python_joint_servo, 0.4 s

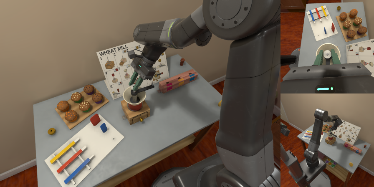R joints -9 38 79 36 68 74, 550 146 245, -9 53 -84, 98 17 0, 26. Torso joints 526. Base. Camera 116 281 764, 58 -22 -79, -38 -93 -1
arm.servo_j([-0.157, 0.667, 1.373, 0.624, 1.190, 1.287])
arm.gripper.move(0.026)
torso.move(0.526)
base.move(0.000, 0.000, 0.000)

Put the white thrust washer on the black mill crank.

arm.servo_j([-0.153, 0.667, 1.373, 0.624, 1.192, 1.285])
arm.gripper.move(0.000)
